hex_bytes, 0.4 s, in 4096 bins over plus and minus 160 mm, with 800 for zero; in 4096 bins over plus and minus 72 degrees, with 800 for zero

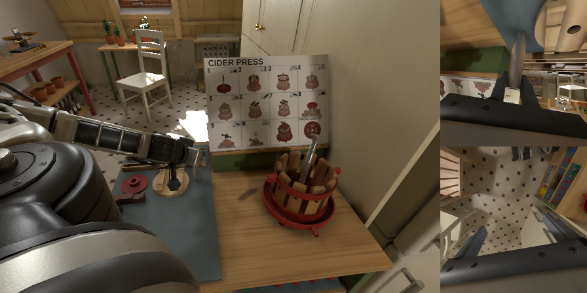R 433 111 -105, 0 100 0, -62 0 78, 110. L -77 430 520, 28 68 68, -92 0 38, 25. Base. Head 52 37. Camera 539, 0 60 80, 100 0 0

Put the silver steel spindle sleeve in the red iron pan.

8008008008008008000007387F8748800800800FFF800800800800800
